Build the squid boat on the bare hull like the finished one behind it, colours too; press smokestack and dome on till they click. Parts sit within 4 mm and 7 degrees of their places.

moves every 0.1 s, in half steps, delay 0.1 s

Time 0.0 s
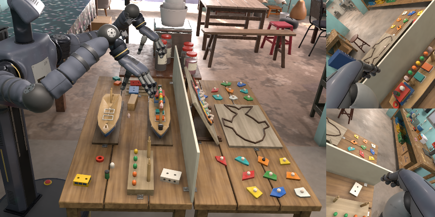C529 R487631528500600500596500472096t515488623i521606624m504606625r487607622l472604602e411623488 L495641652500600500404500528096t515512623i521394624m504394625r487393622l472396602e438639714

hold
L496500504
L488500512
L475500528500502500500
L461500545500504500500
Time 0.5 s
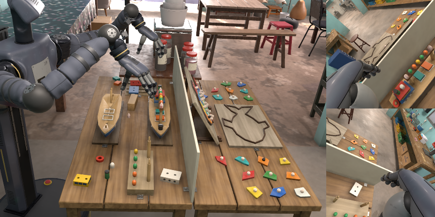C529 R487631528500600500596500472096t515488623i521606624m504606625r487607622l472604602e411623488 L493641655500600500404500528096t515512623i521394624m504394625r487393622l472396602e434639717

L445498561500506500500
L433498575500506500500
L435498571500506500500
L449500555
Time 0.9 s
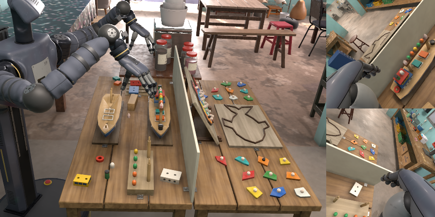C529 R487631528500600500596500472096t515488623i521606624m504606625r487607622l472604602e411623488 L481641668500600500405500532096t515512623i521394624m504394625r487393622l472396602e419637726

L461500545500504502500
L463500541500504502500
L463500543500504500500
L461500545500504500500
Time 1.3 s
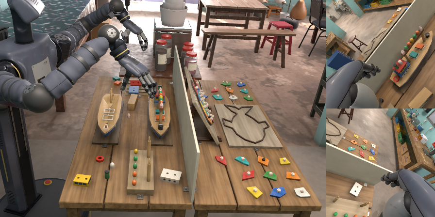C529 R487631528500600500596500472096t515488623i521606624m504606625r487607622l472604602e411623488 L471641679500600500406500535096t515512623i521394624m504394625r487393622l472396602e395630733

L461500545e432492505
L461500543500504500500e432500503
L463500543e438500499
L463500543500504500500
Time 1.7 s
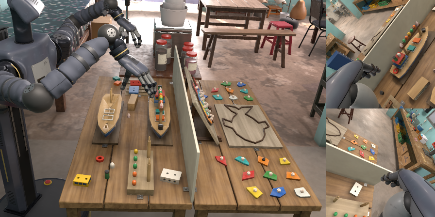C529 R487631528500600500596500472096t515488623i521606624m504606625r487607622l472604602e411623488 L463641688500600500407500537096t515512623i521394624m504394625r487393622l472396602e383629734

L461500543
L461500545500504502500
L451500555500504502500
L437500571500506500500
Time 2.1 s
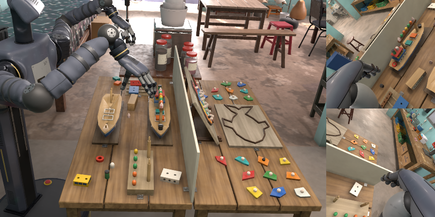C529 R487631528500600500596500472096t515488623i521606624m504606625r487607622l472604602e411623488 L453641699500600500409500540096t515512623i521394624m504394625r487393622l472396602e366631732

L435500573500506500500
L443500563500504500500
L459500545500504502500
L475500528
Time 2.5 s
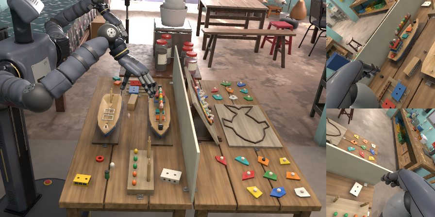C529 R487631528500600500596500472096t515488623i521606624m504606625r487607622l472604602e411623488 L441641712501600500410501543096t515512623i521394624m504394625r487393622l472396602e355634729

L488500514
hold
hold
hold
hold
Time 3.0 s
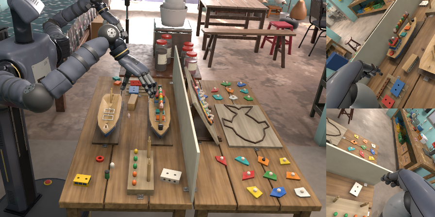C529 R487631528500600500596500472096t515488623i521606624m504606625r487607622l472604602e411623488 L439641715500600500410500544096t515512623i521394624m504394625r487393622l472396602e352635728

R500502504504500500500
R500506512508498500500
R502510520514498500500e498506496 L500498500
R503514528520498500500e494500494 Le504506504
R503516536524498500500e494508492 L500500500
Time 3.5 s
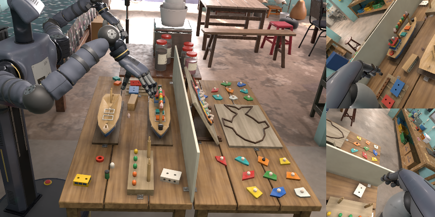C529 R487632531500600506596502473096t515488623i521606624m504606625r487607622l472604602e411624488 L439641715500600500410500544096t515512623i521394624m504394625r487393622l472396602e352635728

R501516544530498499500e494510492
R499518552538498501500e492510490
R495516558544500503500e494516490
R491510564552502505500e492518488
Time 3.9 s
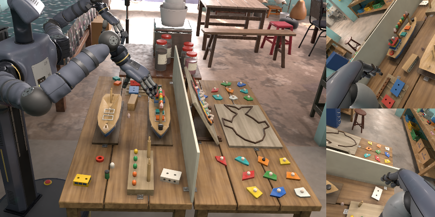C529 R488637543499595533597509476096t515488623i521606624m504606625r487607622l472604602e410626485 L439641715500600500410500544096t515512623i521394624m504394625r487393622l472396602e353636729

R487508570558502509500e490520486
R485502570564504515500e488516486
R483492568570508521500e490518488
R481482566575512527500e488526486
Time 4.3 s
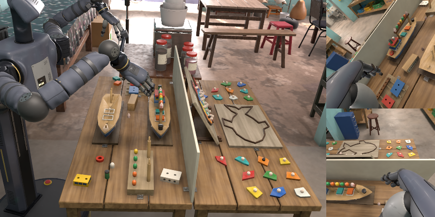C529 R485637558494575566595524481096t515488623i521606624m504606625r487607622l472604602e408629483 L439641715500600500410500544096t515512623i521394624m504394625r487393622l472396602e353636729

R481472558579516533500e484520484
R485464548585518538500e480520482
R493456534589522546500e480524482
R500448516591524552500e484528484
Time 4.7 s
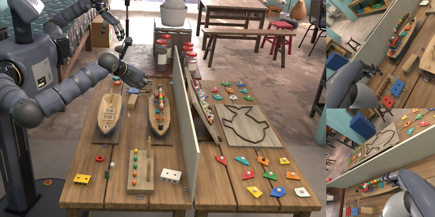C529 R481629573492522597584555495096t515488623i521606624m504606625r487607622l472604602e405634480 L439641715500600500410500544096t515512623i521394624m504394625r487393622l472396602e353636729

R510440496593524556500e480522482
R518434476595524556500e480516484
R525426456595524554500e478514484
R529420439593522552500e480512486
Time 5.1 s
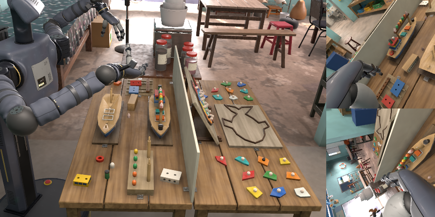C529 R485611571520447583553577536096t515488623i521606624m504606625r487607622l472604602e399639476 L439641715500600500410500544096t515512623i521394624m504394625r487393622l472396602e353636729

R531422425589522550500e486506490
R530434415587522548500e484502488
R530448407587522548500
R528468401583520550500
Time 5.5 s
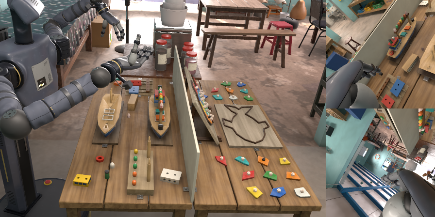C529 R492596555552423537537559571096t515488623i521606624m504606625r487607622l472604602e396639474 L439641715500600500410500544096t515512623i521394624m504394625r487393622l472396602e353636729

R524494400581518552500
R518510400579520555500e474498484
R510528406575518557500e478498488
R498544418573516555500
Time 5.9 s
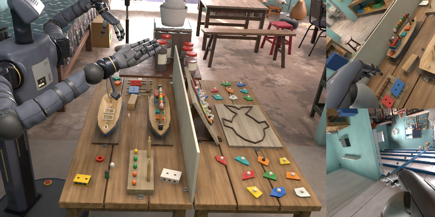C529 R499594530582446482533521592096t515488623i521606624m504606625r487607622l472604602e391639471 L439641715500600500410500544096t515512623i521394624m504394625r487393622l472396602e353636729

R489556426569516555500
R479562440567516557500
R467564455563516555500e474494488
R457566467557514555500e476500488
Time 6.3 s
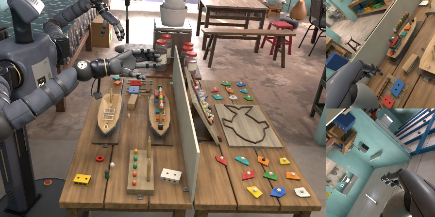C529 R497608513590501457543487589096t515488623i521606624m504606625r487607622l472604602e385637468 L439641715500600500410500544096t515512623i521394624m504394625r487393622l472396602e353636729

R452568479553512555500
R444564491551510553500
R436556499545510551500
R430550505541508549500
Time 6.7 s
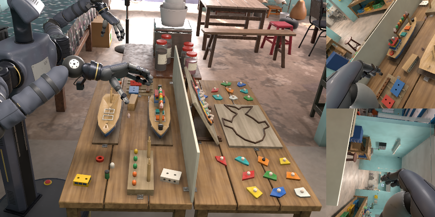C529 R486624508574554460560474576096t515488623i521606624m504606625r487607622l472604602e379637465 L439641715499600500410500544096t515512623i521394624m504394625r487393622l472396602e353636729

R428544511537506547500
R426538513533506545500
R428532515527504544500
R430526515523502540500
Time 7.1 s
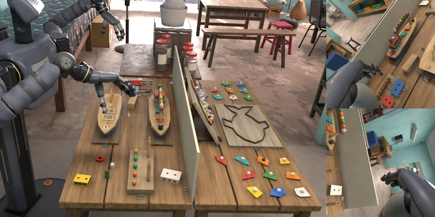C529 R467637511543588479574479564096t515488623i521606624m504606625r487607622l472604602e372636464 L439641715500600500410500544096t515512623i521394624m504394625r487393622l472396602e353636729

R432520515521502538500
R436514515519502534500
R444510513515500530500
R450508511512500526500
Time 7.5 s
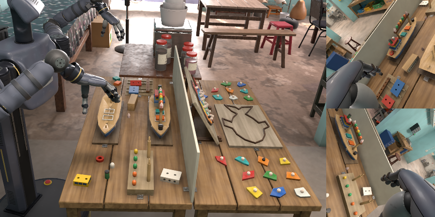C529 R453641514521597491578489561096t515488623i521606624m504606625r487607622l472604602e369635463 L439641715500600500410500544096t515512623i521394624m504394625r487393622l472396602e353636729

R458504509510500522500
R466502507506500516500
R474502504504500512500
R482502504504500510500
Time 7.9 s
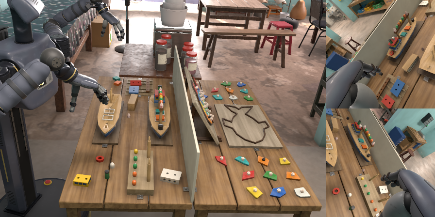C529 R442642517505600498579497561096t515488623i521606624m504606625r487607622l472604602e367635462 L439641715500600500410500544096t515512623i521394624m504394625r487393622l472396602e353636729

R492500502
hold
hold
B500500502
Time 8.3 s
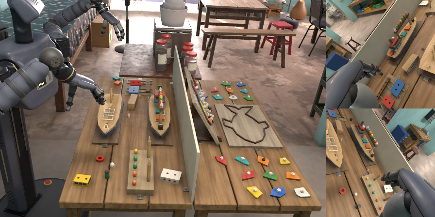C529 R440642517500600500579500561096t515488623i521606624m504606625r487607622l472604602e366635462 L439641715500600500410500544096t515512623i521394624m504394625r487393622l472396602e353636729

B499500511
B497500527
R500500502500498500500 L498500502 B495500544
L496500504500500498500 B494500556
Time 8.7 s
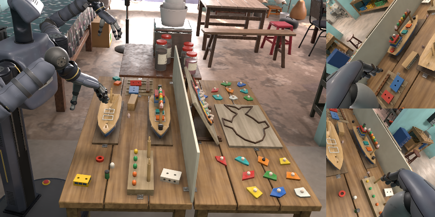C529 R444643522500600500576500565096t515488623i521606624m504606625r487607622l472604602e371635463 L432641719499600500408499539096t515512623i521394624m504394625r487393622l472396602e348636729

R498498504 L496500504 B494500564
B493500567
B493500566
B494500559
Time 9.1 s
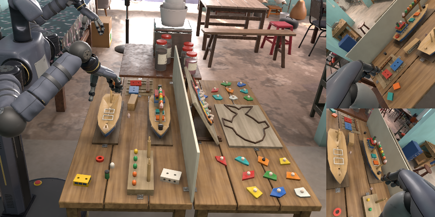C529 R456642546500600500559500581096t515488623i521606624m504606625r487607622l472604602e400635472 L401641735500600500402500518096t515512623i521394624m504394625r487393622l472396602e314636725

B495500549
B496500535
L502500498 B498500519
hold
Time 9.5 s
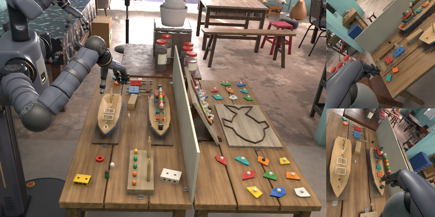C529 R459642558500600500550500587096t515488623i521606624m504606625r487607622l472604602e412635479 L384641741501600500400501507096t515512623i521394624m504394625r487393622l472396602e300636721

R502500496 L504500498
hold
hold
R498500500
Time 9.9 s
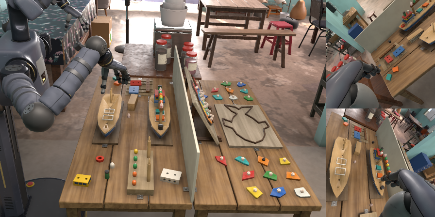C529 R460642558500600500550500587096t515488623i521606624m504606625r487607622l472604602e413635479 L384641740500600500400500507096t515512623i521394624m504394625r487393622l472396602e299636720

hold
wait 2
Lm500501500
Li498500500m500515500r500508501l500501501
Li496500500m500547485r500538496l502520507
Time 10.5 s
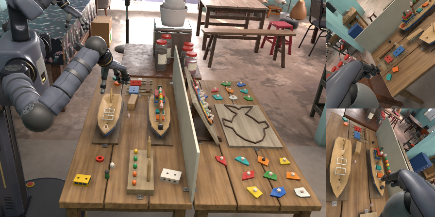C529 R460642558500600500550500587096t515488623i521606624m504606625r487607622l472604602e412635479 L384641740500600500400500507096t515512623i521394624m504395625r487393622l472396602e299636720

Li495500500m501555465r502563471l505552498
Lm502540454r502553451l507562471
Li498500500m502517465r502525452l505540452
Lr501504474l502513464
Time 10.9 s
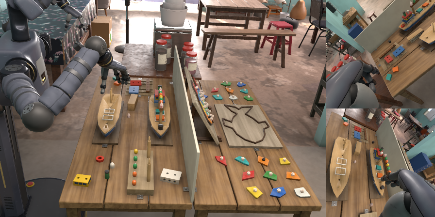C529 R460642558500600500550500587096t515488623i521606624m504606625r487607622l472604602e412635479 L384641740500600500400500507074t515512623i516396624m505452592r489456594l477449599e299636720

Ll500500483
Lr500500498l500499495
Lr500500498
Ri501500500r500492501l500499501
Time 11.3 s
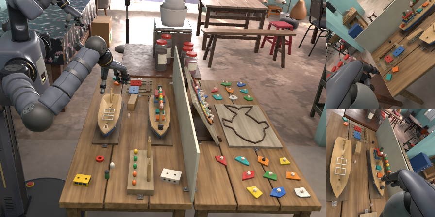C529 R460642558500600500550500587096t515488623i521606624m504606625r487607622l472604602e412635479 L384641740500600500400500507072t515512623i515394624m506457575r490460567l478461561e299636720

Ri502500500m501500500r500462496l502480507
Ri502500500m502500500r502437471l505448498
Rm502500500r502448450l507438471
Rr502475452l505460452
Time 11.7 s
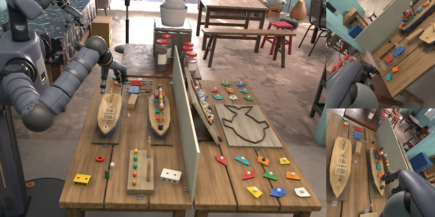C529 R460642558500600500550500587096t515488623i523605624m505606625r488552605l475564607e412635479 L384641740500600500400500507072t515512623i515394624m506457575r490460566l478461560e299636720

Rr501496474l502487464
Rl500500483
Rl500501496
R500504498r500500498l500501497 L504502498t500492502i500508502
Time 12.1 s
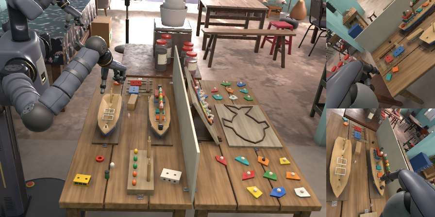C529 R460642558500600500550500587096t515488623i523606624m506606625r490540567l478538562e412635479 L384641740500600500400500507072t515512623i515394624m506457575r490460566l478461560e299636720

R498512496500502500500r500500499 L512506498t500488502i500511502
R494526490500506500500 L528514493t500488501i500512501
R492542484500510500500 L544522489t500489500i500511500
R490558476500514500500 L562530487500498500500t500491499i500510499
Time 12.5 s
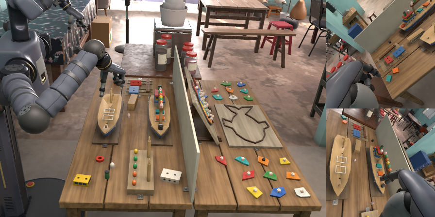C529 R459648556500600500554500584096t515488623i523606624m506606625r490540566l478539560e408637476 L390644739500600500400500507050t515498625i515409626m506457575r490460566l478461560e301635723

R487574470500518500500 L578538483t500490500i500511500
R483584466500520500500 L586544480500498500500t500489500i500512500
R483590466500520500500 L588546480t500489500i500505500
R483590466500520500500 L588544480500498498500i500505500
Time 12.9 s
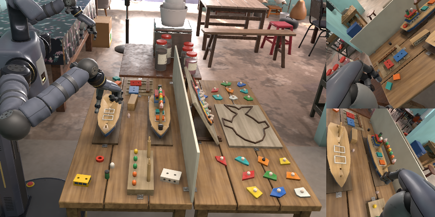C529 R456663550500600500564500577096t515488623i523606624m506606625r490540566l478539560e396638471 L406652736500600500400500506033t515487625i515422626m506457575r490460566l478461560e308633728

R483590466500520500500 L590544480t500498500
R483590466500520500500 L590546480502496500500t500502500i500501500
R483590464500520500500 L590546480t500491498i500511498m500500498r500500499l501500498
R483588464500520500500 L590544480500498498500t500498500i500501500m500499500r500499500l501500499
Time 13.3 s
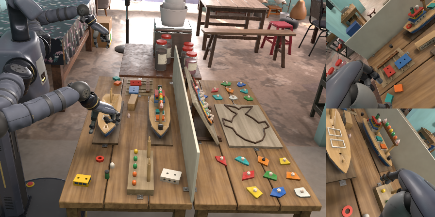C529 R452684542500600500575500566096t515488623i523606624m506606625r490540566l478539560e382637467 L425662731499600500400499504028t515483625i515425625m506457575r490460566l478461560e322631736

R483586466500520500500 L590544480500498498500t500491499i500508499m500500499r500500499
R485578472500518500500 L588544480t500503501i500495501m500500501r500500501l500500501
R490566478498514498500 L590544480500498498500
R494550486498508498500 L590546480
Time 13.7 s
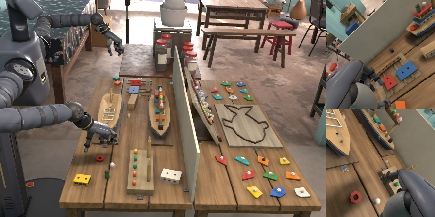C529 R449702535500600500584500555096t515488623i523606624m506606625r490540566l478539560e374634467 L445672727500600500400500503020t515478624i515428625m506457574r490460566l479461560e341633742

R496534494500504500500 L590546480502496500500
R500518498 L588544482
R500508500 L588544480e588524494
L588544480500498498500e586520488
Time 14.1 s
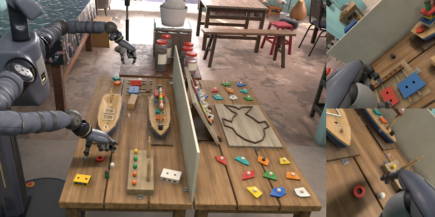C529 R448708534500600500585500552096t515488623i523606624m506606625r490540566l478539560e375634467 L465682723499600500400499501025t515481625i515425626m506457574r490460566l479461560e361640743

L590542482
L590544482500498498500
L590544480
L588544480502496500500
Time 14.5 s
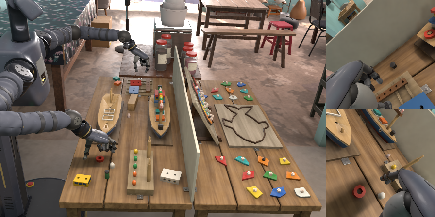C529 R448708534500600500585500552096t515488623i523606624m506606625r490540566l478539560e375634467 L485692718500600499400500500025t515481625i515425626m506457574r490460566l479461560e381645740

L588544482
L588544482
L588544482500498498500
L576542485
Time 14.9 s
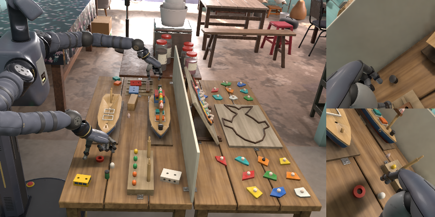C529 R448708534500600500585500552096t515488623i523606624m506606625r490540566l478539560e375634467 L504702714499600500400499498025t515481625i515425626m506457574r490460566l479461560e400651730

L558542489
L536538493
L514528500e516508484
L502516502e506502496
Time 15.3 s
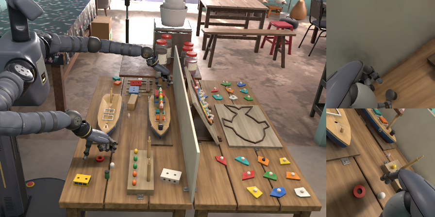C529 R448708534500600500585500552096t515488623i523606624m506606625r490540566l478539560e375634467 L516711711499600500400499498025t515481625i515425626m506457574r490460566l479461560e412656719

L500506502e500498500
hold
hold
hold
L498508502500498500500t500497500i500502500
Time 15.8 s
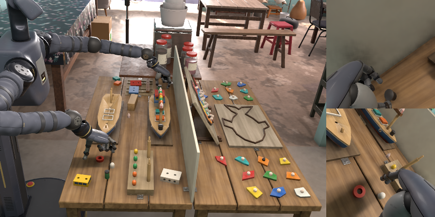C529 R448708534500600500585500552096t515488623i523606624m506606625r490540566l478539560e375634467 L516713712500600500400500498025t515481625i515425626m506457574r490460566l479461560e412656719

L496518502t500491499i500507499m500500499r500500498l500500499
L498528502t500497500i500502500m500499500r500500499
L500532500t500493499i500506499m500500498r500500499l500500499
L500530500t500498500i500502500m500500501r500500501l501500500
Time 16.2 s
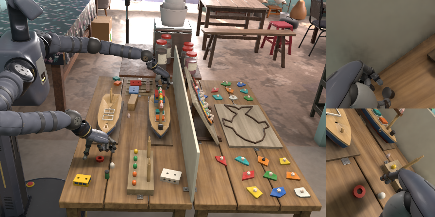C529 R448708534500600500585500552096t515488623i523606624m506606625r490540566l478539560e375634467 L515716712500600500400500497017t515475624i516429625m506457574r490460565l478461559e412657719

L500522500t500496500i500504500m500500501
L500510500t500497500i500503500
Lt500497500i500504500
Lt500496500i500504500
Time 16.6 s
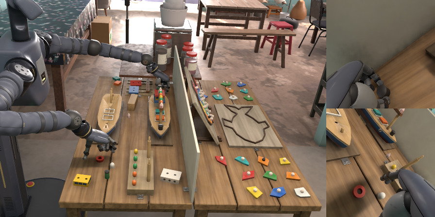C529 R448708534500600500585500552096t515488623i523606624m506606625r490540566l478539560e375634467 L515721712500600500400500497012t515471624i516433625m506457574r490460566l479461559e413659717

hold
Lt500497500i500504500
L500498500t500496499i500504499m500500499r500500499
L500490500t500491497i501510497m500500497r500500497l500500498
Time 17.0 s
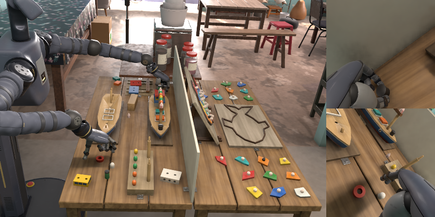C529 R448708534500600500585500552096t515488623i523606624m506606625r490540566l478539560e375634467 L515721712500600500400500497008t515469624i516435626m506456575r490460566l479461559e413659717

L500476500t501485495i502514495l500500497
L500456500m500500497r500500497
L500436500t501485496i502514496m500500497r500500497l501499497
L498422498m500500497r500500497
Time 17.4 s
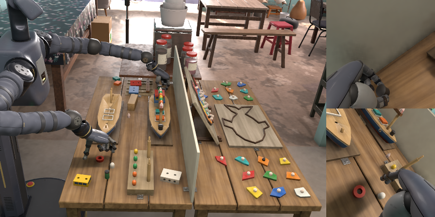C529 R448708534500600500585500552096t515488623i523606624m506606625r490540566l478539560e375634467 L515714712500600500400500497006t515467624i515437625m507456571r490460563l479461556e412656719

L494418492m500500497r500500497l501499498
L483428470t502486495m500500497r500500497l500500498e490466518
L471442445
L461466425i503515495m500500497r500499498l500500498
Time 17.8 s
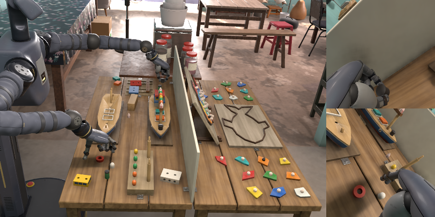C529 R448708534500600500585500552096t515488623i523606624m506606625r490540566l478539560e375634467 L514699709500600500400500497006t515467624i515437625m507456568r490460559l479460554e410651722

L452488413500500500500
L450500409t501487496i502515495m500500497r500499499l500499499
L450502409
L450500407m500499498r499499499l500499499e502502498
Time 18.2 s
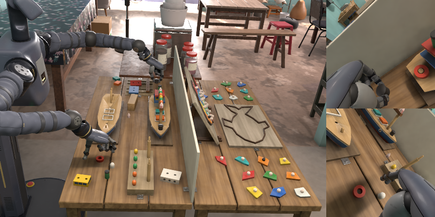C529 R448708534500600500585500552096t515488623i523606624m506606625r490540566l478539560e375634467 L503695688501600500400501497006t515467624i516437625m507456564r491459557l479459552e407650726

L450500405e508498494
L450500407
L450500407500500500500r500499499l500499500
L452500407
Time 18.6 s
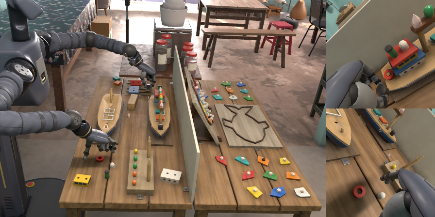C529 R448708534500600500585500552096t515488623i523606624m506606625r490540566l478539560e375634467 L492695668501600500400501496006t515467624i515437625m507455563r490458557l478459551e409651723

L452500407
L450500409500502500500e531504469
L450500409
L450500407500500500500
